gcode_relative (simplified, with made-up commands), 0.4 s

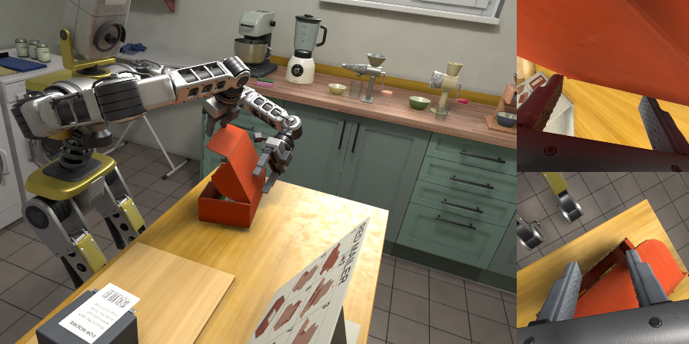R 407 39 229, -32 35 -88, 40 89 21, 48. L 559 30 96, -19 -81 -55, 25 51 -83, 80. Base. Camera 773 -940 648, -20 86 -47, 96 28 10

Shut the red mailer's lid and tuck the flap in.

T1 G91 G1 X-26.6 Y-2.2 Z-32.2 A-0.4 B4.5 C0.1 S47.5
T2 G91 G1 X-10.4 Y2.0 Z-0.8 A-1.6 B-13.4 C-6.5 S79.5
